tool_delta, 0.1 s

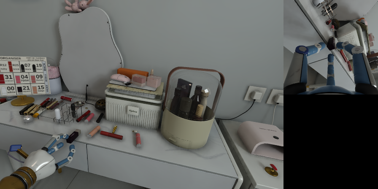R -251 407 433, 21 10 97, 85 -51 -13, 35, tips 0 -25 146, 22 13 147, -22 12 147. Base. Camera 419, 3 39 92, 100 -9 0

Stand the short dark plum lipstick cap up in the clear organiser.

R497499511500499500501t500501500i500500500m500500500 B500500500
